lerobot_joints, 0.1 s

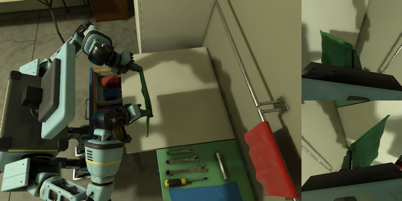R joints 149 34 -73 104 77 -82 -25, 589 -92 424, 71 28 -65, -67 -1 -74, 4. L joints 149 32 -71 103 70 -99 -24, 587 134 426, 74 0 -67, 67 0 74, 3. Torso joints 253. Base. Camera 559 -425 1212, 6 44 -90, 99 -16 -1
{"right_j1.pos": 148.6, "right_j2.pos": 34.3, "right_j3.pos": -73.2, "right_j4.pos": 103.8, "right_j5.pos": 76.9, "right_j6.pos": -82.0, "right_j7.pos": -25.2, "right_grip.pos": 4, "left_j1.pos": 148.6, "left_j2.pos": 31.5, "left_j3.pos": -71.4, "left_j4.pos": 103.3, "left_j5.pos": 70.0, "left_j6.pos": -99.3, "left_j7.pos": -23.6, "left_grip.pos": 3, "t1.pos": 253.3, "forward.pos": 0.0, "left.pos": 0.0, "turn_left.pos": 0.0}

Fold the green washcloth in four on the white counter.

{"right_j1.pos": 148.8, "right_j2.pos": 34.8, "right_j3.pos": -73.3, "right_j4.pos": 105.1, "right_j5.pos": 77.1, "right_j6.pos": -83.0, "right_j7.pos": -24.5, "right_grip.pos": 5, "left_j1.pos": 148.5, "left_j2.pos": 31.6, "left_j3.pos": -71.3, "left_j4.pos": 104.2, "left_j5.pos": 70.4, "left_j6.pos": -99.8, "left_j7.pos": -22.7, "left_grip.pos": 0, "t1.pos": 253.3, "forward.pos": 0.1, "left.pos": -0.1, "turn_left.pos": 0.0}
